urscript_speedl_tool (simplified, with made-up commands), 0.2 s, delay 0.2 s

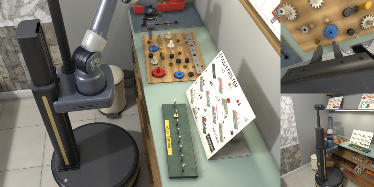R 39 1066 1548, 0 100 -1, 3 -1 -100, 32. Base. Camera 1162, -1 71 70, 100 2 0

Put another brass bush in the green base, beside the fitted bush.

speedl(in_tool([-0.005, -0.045, 0.104, 0.00, 0.00, 0.00]), a=5)
rq_move(180)
set_base([0.000, 0.000, 0.00])
